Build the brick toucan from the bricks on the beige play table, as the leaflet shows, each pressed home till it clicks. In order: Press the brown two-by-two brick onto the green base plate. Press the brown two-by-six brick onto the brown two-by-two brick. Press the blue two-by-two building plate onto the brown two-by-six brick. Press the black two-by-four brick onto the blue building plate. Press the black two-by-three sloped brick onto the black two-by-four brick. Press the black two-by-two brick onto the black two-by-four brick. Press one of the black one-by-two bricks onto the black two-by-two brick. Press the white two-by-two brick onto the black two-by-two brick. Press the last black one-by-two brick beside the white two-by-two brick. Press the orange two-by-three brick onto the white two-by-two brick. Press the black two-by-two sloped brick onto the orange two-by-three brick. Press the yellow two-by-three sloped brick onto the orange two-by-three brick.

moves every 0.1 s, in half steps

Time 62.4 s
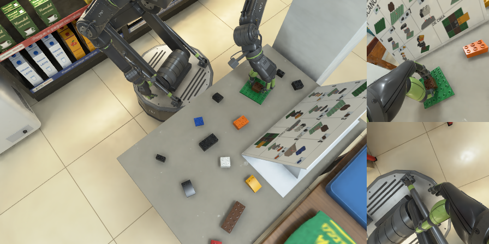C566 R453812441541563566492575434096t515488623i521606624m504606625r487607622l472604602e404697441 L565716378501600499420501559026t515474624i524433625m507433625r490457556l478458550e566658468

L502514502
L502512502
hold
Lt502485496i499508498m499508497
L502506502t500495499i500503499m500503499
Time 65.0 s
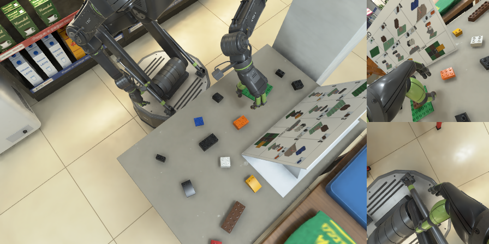C566 R442812428547563562485574435096t515488623i521606624m504606625r487607622l472604602e395697434 L547703354500600500426500567045t515483624i524423625m507423625r490460566l478461559e560652446

B508453460
B508448457
B508444453
B509440450
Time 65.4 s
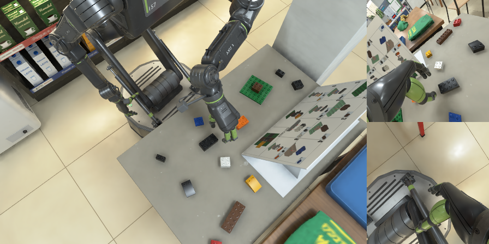C566 R426812411555563555476575438096t515488623i521606624m504606625r487607622l472604602e381697424 L520703323500600500436500577045t515483624i524423625m507423625r490460566l478461559e546652414

B509438448
B509436447
B509435446
B510436446
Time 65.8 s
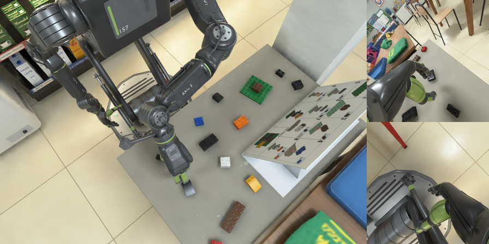C566 R403812394563563545467575442096t515488623i521606624m504606625r487607622l472604602e361697415 L481703292500600500449500586045t515483624i524423625m507423625r490460566l478461559e522652378

L502498502 B510436447
B509437448
B509440450
B508443452
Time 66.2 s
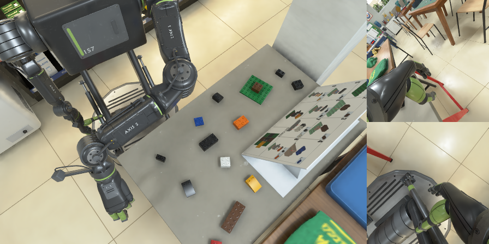C566 R379812382570563535458575448096t515488623i521606624m504606625r487607622l472604602e340697408 L440703269500600500463500593045t515483624i524423625m507423625r490460566l478461559e494652347

B508446455
B508451458
B507456463
B506461468
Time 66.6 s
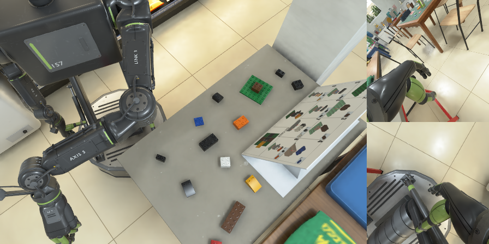C566 R359812375573563526452575454096t515488623i521606624m504606625r487607622l472604602e323697406 L406703255500600500475500597045t515483624i524423625m507423625r490460566l478461559e468652325

B505467473
B505474477
B504481483
B502487489
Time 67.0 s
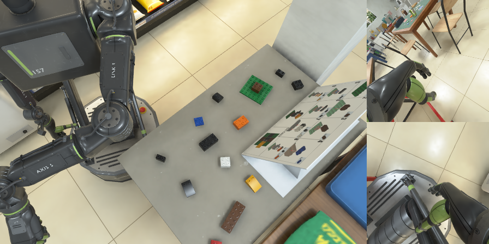C566 R349812373575563521449575457096t515488623i521606624m504606625r487607622l472604602e314697406 L389703250501600500481500598045t515483624i524423625m507423625r490460566l478461559e452652315

hold
hold
hold
hold
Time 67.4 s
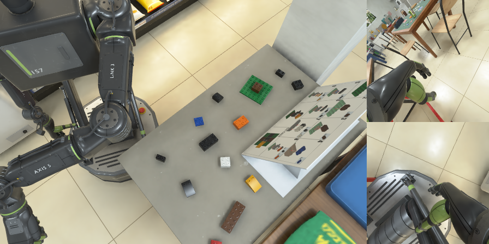C566 R348812373575563521449574457096t515488623i521606624m504606625r487607622l472604602e313697406 L387703250500600500482500598045t515483624i524423625m507423625r490460566l478461559e450652314

hold
L528494502500496500500
L560488504500492500500
L588486505500488500500
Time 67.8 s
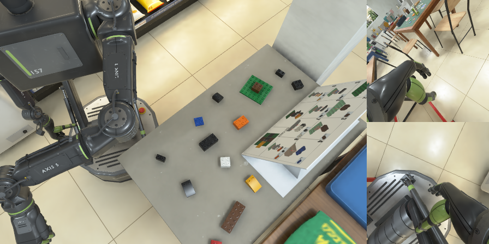C566 R348812373575563521449575457096t515488623i521606624m504606625r487607622l472604602e313697406 L395701251500600499478501597045t515483624i524423625m507423625r490460566l478461559e456651314

L602490507500484502500
L610494508502482500500e583494517
L608496508502484500500e578494520
L608496508500484500500e579494526
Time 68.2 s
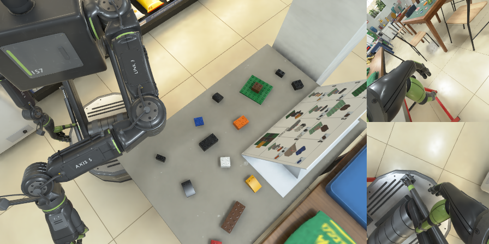C566 R348812373575563521449575457096t515488623i521606624m504606625r487607622l472604602e313697406 L419700252500600499466501594045t515483624i524423625m507423625r490460566l478461559e474651318

L608498508500484500500
R502498500 L608498506502484500500
L608500506502484500500
L608498508500484500500e562494536
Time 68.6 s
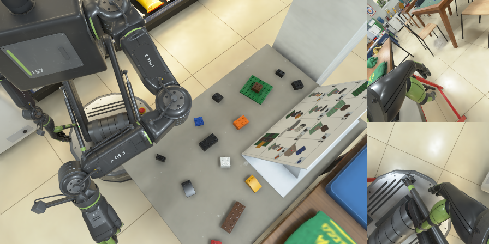C566 R348812373575563521449575457096t515488623i521606624m504606625r487607622l472604602e313697406 L443700254500600500454500589045t515483624i524423625m507423625r490460566l478461559e489651325

L608498508500484500500e561490540
L608498506500484500500
L608500506502484500500
L608500508502484500500
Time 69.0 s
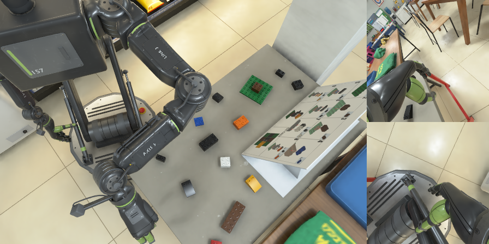C566 R348812373575563521449575457096t515488623i521606624m504606625r487607622l472604602e313697406 L466700255500600500444500583045t515483624i524423625m507423625r490460566l478461559e502650334

L608500508500484500500
L606500506500484500500e537492539
L606502506500484498500e533492539
L606502506500482498500e528494534
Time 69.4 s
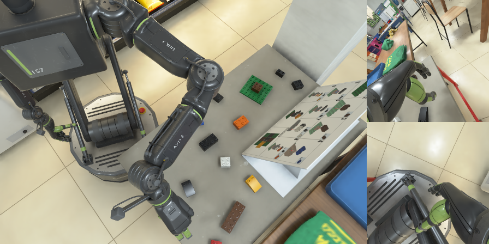C566 R348812373575563521449575457096t515488623i521606624m504606625r487607622l472604602e313697406 L490701257500600500434500575045t515483624i524423625m507423625r490460566l478461559e510649343

L608504508500482500500e526498534
L608504506500484500500e522498531
L606506506500484500500e517496524
L606508506498484500500
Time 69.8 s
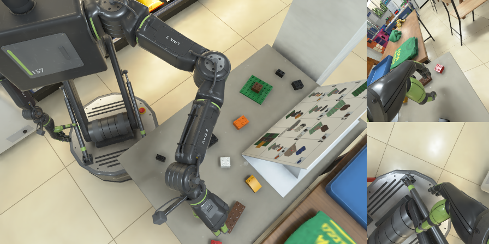C566 R348812373575563521449574457096t515488623i521606624m504606625r487607622l472604602e313697406 L511702258500600501426499567045t515483624i524423625m507423625r490460566l478461559e515648349

L602512505498484500500
L590518505500486500500
L572522505500488498500
L546526502500492498500
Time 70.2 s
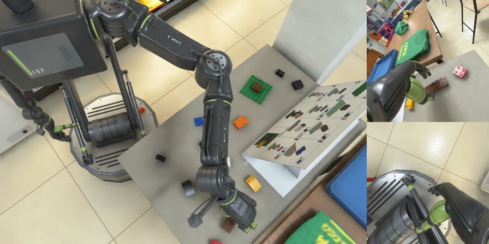C566 R348812373575563521449574457096t515488623i521606624m504606625r487607622l472604602e313697406 L532707260500600500419499558045t515483624i524423625m507423625r490460566l478461559e516650352

L522526499500496498500
L506516499
L500506500500498500500
hold
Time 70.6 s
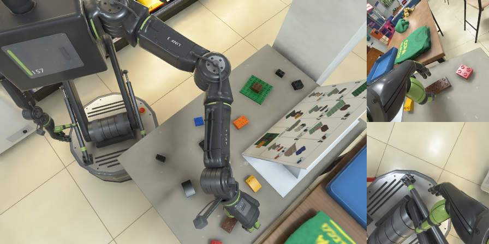C566 R348812373575563521449574457096t515488623i521606624m504606625r487607622l472604602e313697406 L534710260500600500418499557045t515483624i524423625m507423625r490460566l478461559e515652351

hold
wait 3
L496498498
hold
hold
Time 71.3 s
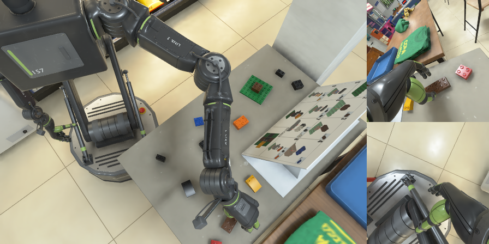C566 R348812373575563521449574457096t515488623i521606624m504606625r487607622l472604602e313697406 L534710260500600500418499557045t515483624i524423625m507423625r490460566l478461559e515652351

hold
L495508505500502500500
L491520509
L493530507
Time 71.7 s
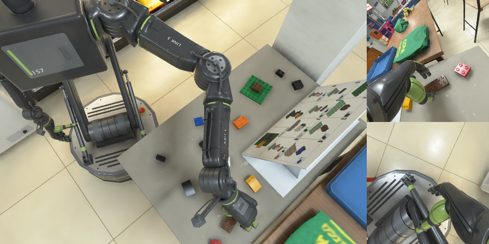C566 R348812373575563521449574457096t515488623i521606624m504606625r487607622l472604602e313697406 L533712261500600500418500558045t515483624i524423625m507423625r490460566l478461559e516653352

L498532502t500495500i500505500m500505500
L500528500
L498518498t500495500i500505500m500505500
L498508498t500496500i500505500m500504500
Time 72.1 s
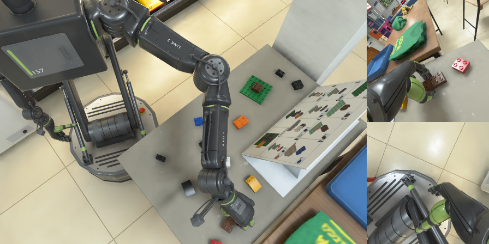C566 R348812373575563521449574457096t515488623i521606624m504606625r487607622l472604602e313697406 L533717261499600500418499558037t515479624i524428625m507427625r490460566l478461559e515655352

Lt500496500i500505500m500504500
L500498500t500496500i500505500m500504500
Lt500496500i500505500m500504500
Lt500499500i499501500m499500500
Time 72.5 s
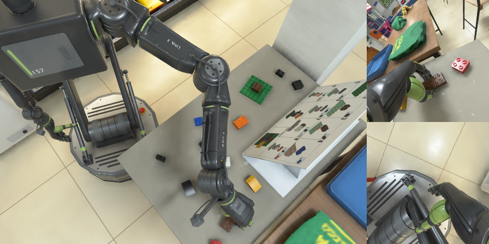C566 R348812373575563521449574457096t515488623i521606624m504606625r487607622l472604602e313697406 L532718261500600500418499558029t515476625i524433626m507432625r490460566l478461559e515655352

Lt500491498i499504499m500503499r500500499l501500499
Lt501483495i499507497m500507497r500500497l501499498
Lt502478494i499510497m500510497l501500497
L500490500i499511497r500500497l501500497
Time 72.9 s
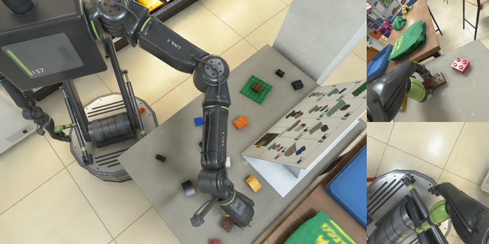C566 R348812373575563521449574457096t515488623i521606624m504606625r487607622l472604602e313697406 L533718261500600500418499558027t515474624i524433625m507432625r490460563l479461557e515655352

L500478500m499510496r500500497e504484501
L498462498r500500497l500500498
L498456498i498511497r500500497l500500498
L498472500500502500500
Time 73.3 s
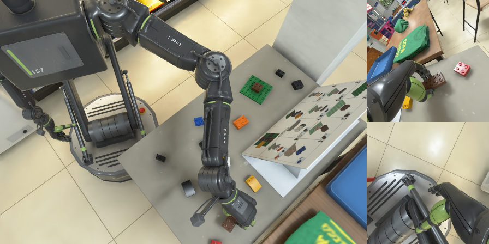C566 R348812373575563521449574457096t515488623i521606624m504606625r487607622l472604602e313697406 L533710261500600500418500558026t515474624i524433625m506433625r490460560l479461554e516652352

L500490500t502479494m500509497r500499497l500499498
hold
hold
L499476510500508500500r500499499l500499499
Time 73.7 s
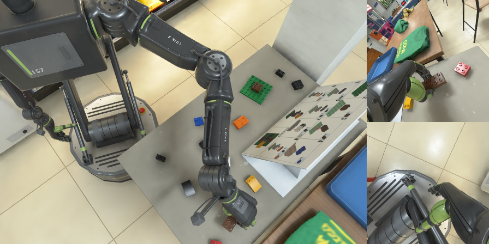C566 R348812373575563521449574457096t515488623i521606624m504606625r487607622l472604602e313697406 L533710262500600500419499559026t515474624i524433625m507433625r490459557l479460552e516651353

L499454526500518500500
L497450556500528500500
L496460582500534500500r499499499l500499499
L498472596500536500500
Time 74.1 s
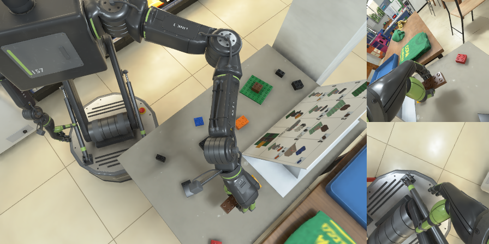C566 R348812373575563521449574457096t515488623i521606624m504606625r487607622l472604602e313697406 L532700275500600499434501575026t515474624i524433625m507433625r490458556l478458551e524647368

L497484602502536502500
L497494604502536502500
L497496602500536500500
L499500601500536500500
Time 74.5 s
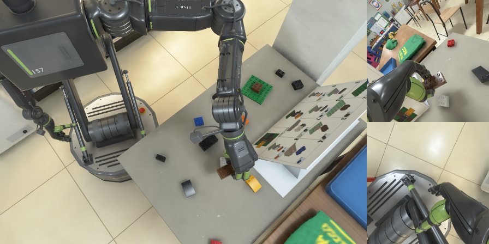C566 R348812373575563521449574457096t515488623i521606624m504606625r487607622l472604602e313697406 L532698298501600499456501590026t515474624i524433625m507433625r490458556l478458551e528644394

L505500601502536502500
L511500602502536502500
L515500601500536500500
L522502600500536500500e472478589
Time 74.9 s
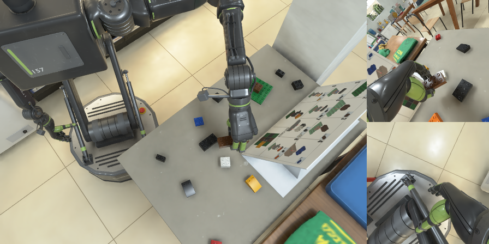C566 R348812373575563521449574457096t515488623i521606624m504606625r487607622l472604602e313697406 L535698321500600500482501598026t515474624i524433625m507433625r490458556l478458551e524637417

L528502596500536500500e470490577
L534500595500536502500e470490565
L538500594502536502500e473496553
L543502592502536500500
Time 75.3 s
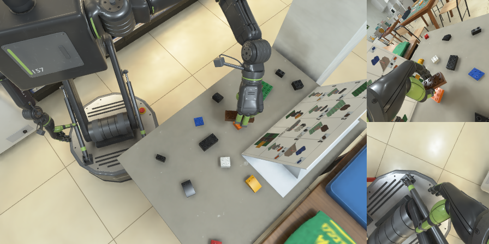C566 R348812373575563521449574457096t515488623i521606624m504606625r487607622l472604602e313697406 L543698342499600499510501600026t515474624i524433625m507433625r490458556l478458551e517635431

L547500589500536500500
L551500587500536500500
L551502587502536500500
L551506587502536498500
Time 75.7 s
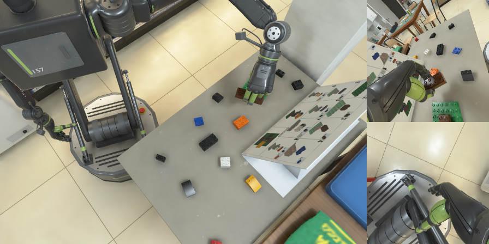C566 R348812373575563521449574457096t515488623i521606624m504606625r487607622l472604602e313697406 L554699362499600499536501593026t515474624i524433625m507433625r490458556l478458551e515637436

L552508583500536498500
L545512572502532500500
L537518557502526500500
L523524537502518498500
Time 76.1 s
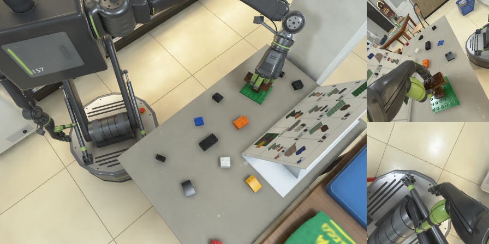C566 R348812373575563521449574457096t515488623i521606624m504606625r487607622l472604602e313697406 L563702377499600498555502583026t515474624i524433625m507433625r490458556l478458551e517638432

L512524518502512498500
L503514506
L500504500
hold
hold
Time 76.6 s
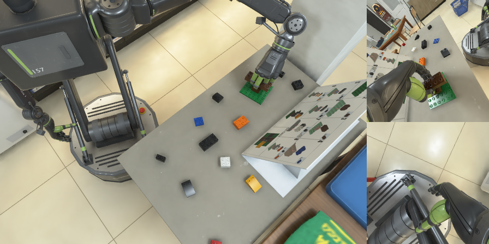C566 R348812373575563521449574457096t515488623i521606624m504606625r487607622l472604602e313697406 L564705379499600499558501581026t515474624i524433625m507433625r490458556l478458551e518639430

L504506497500500498500
L510514497
L508516497
L502516496
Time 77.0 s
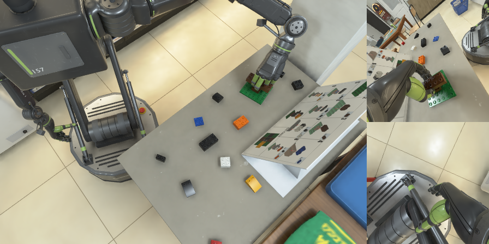C566 R348812373575563521449574457096t515488623i521606624m504606625r487607622l472604602e313697406 L566708379500600499558501581026t515474624i524433625m507433625r490458556l478458551e519639428

L498516498
L498514498
L499506494
L499504492
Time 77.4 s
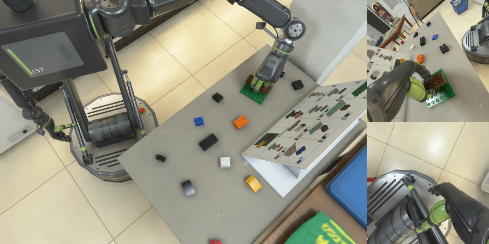C566 R348812373575563521449574457096t515488623i521606624m504606625r487607622l472604602e313697406 L566710378500600499558501581026t515474624i524433625m507433625r490458556l478458551e520640427

L499506494
L498506500
L498512502
L498520500
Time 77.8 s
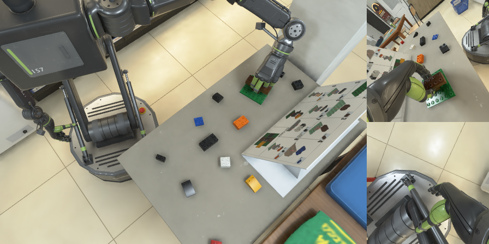C566 R348812373575563521449574457096t515488623i521606624m504606625r487607622l472604602e313697406 L565711378500600499558501581026t515474624i524433625m507433625r490458556l478458551e520640427

hold
L498512500
hold
hold
L498504498t501489498i500505499m500505499
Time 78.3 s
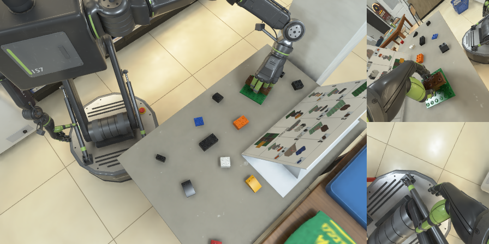C566 R348812373575563521449574457096t515488623i521606624m504606625r487607622l472604602e313697406 L565712378500600499558501581026t515475624i524434625m507433624r490458556l478458551e520640426

L498500498t499500500i500501500m500501500
L498500498t500502500i500498500m500498500
Lt500504500i500496500m500496500
L498498500t500507500i500491500m500491500r500501502l500501501
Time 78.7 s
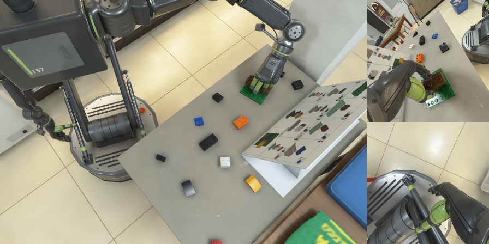C566 R348812373575563521449574457096t515488623i521606624m504606625r487607622l472604602e313697406 L566712378500600499558501581032t515478624i524431625m507431625r490458556l478458551e520640426

L498494500i500492500r501503503l501503503
L498484498r500501506l500501504
L499470496r500500504l501501503
L498460498t501500500r500501503l500499504
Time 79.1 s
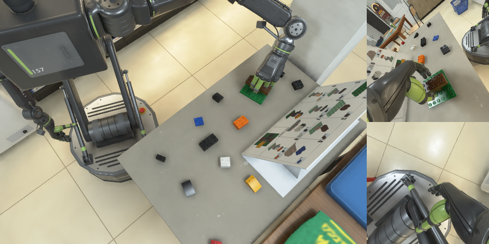C566 R348812373575563521449574457096t515488623i521606624m504606625r487607622l472604602e313697406 L566707378500600499558501581045t514484624i524424625m507423625r490460562l478460555e520639428

L498458500r500500502l501501504
L498474500500500500500r500500502l501501504
L498490498r500500502
Lr500500502l500500501
hold
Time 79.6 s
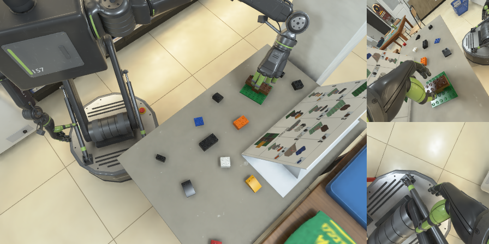C566 R348812373575563521449574457096t515488623i521606624m504606625r487607622l472604602e313697406 L565703378500600499558501581045t515483624i524424625m507423625r490460565l479461560e519639429

hold
Lt500503500i499495501m499504499
Lt500512501i497486502m498517489
Lt500521500i495481501m499529471
Lt500523499i494479498m500525461
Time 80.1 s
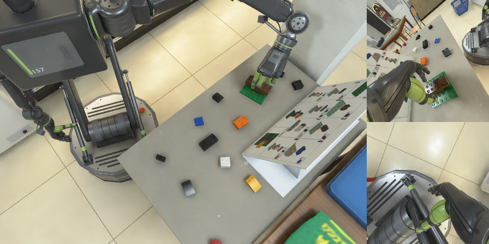C566 R348812373575563521449574457096t515488623i521606624m504606625r487607622l472604602e313697406 L565703378500600499558501581052t515491625i522413627m505436617r490460565l479461560e519639429

Lt500517498i494485497m502514464
Lm501505483
Lm500502493
Lm500500497
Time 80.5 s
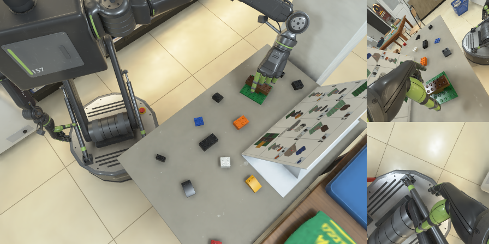C566 R348812373575563521449574457096t515488623i521606624m504606625r487607622l472604602e313697406 L565703378500600499558501581070t515511623i515395624m506457577r490460565l479461560e519639429

hold
hold
hold
L478490485500508500500t500488501i500514502
L453482472500516500500t500484500i500518498
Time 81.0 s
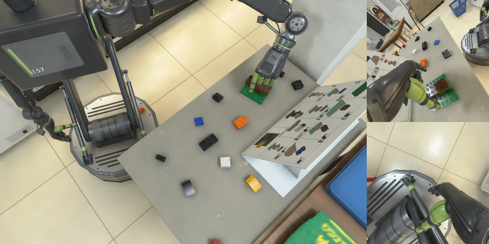C566 R348812373575563521449574457096t515488623i521606624m504606625r487607622l472604602e313697406 L564703377500600499560501580066t515509624i515399625m506457575r490460565l479461560e519639430

L432482461500522500500t500486497i500515495
L419488453502528500500t500490492i501513483
L412494448502530500500t501488485i501511486
L412496446500530500500t501489486i500503492
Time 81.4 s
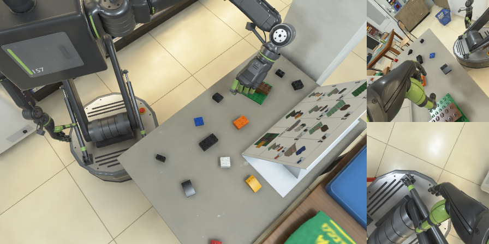C566 R348812373575563521449574457096t515488623i521606624m504606625r487607622l472604602e313697406 L545700366500600500577500564032t516487612i516423609m506457575r490460565l479461560e517637432

L412496446500530500500t500495491i500502497r500500501e505506495
L412498448500530502500t499500500i500500499
L412504448500530502500t500495499i501507498m500500498r500499499l500500499
L412508446500530500500t500498499i500501500m500500499r500499500l501500500
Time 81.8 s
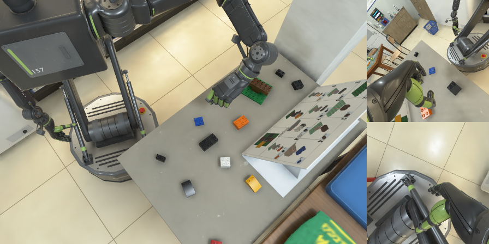C566 R348812373575563521449574457096t515488623i521606624m504606625r487607622l472604602e313697406 L526701355500600500589500545026t516482608i516426607m506457574r490460565l478461559e519638429

L414516449500530500500t500495497i500503499m500500498r500500498l501500499
L420526451500528500500t500501499i500498500m500500501r500500501l500500501
L434536461500526500500
L453544472500522500500
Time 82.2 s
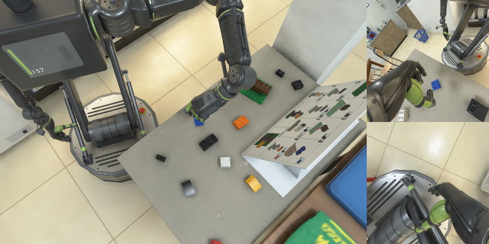C566 R348812373575563521449574457096t515488623i521606624m504606625r487607622l472604602e313697406 L510708346500600500597499525026t516481606i516425607m506457574r490460566l478461560e523639420

L476542485500514500500
L491534493500508502500
L498518498
hold
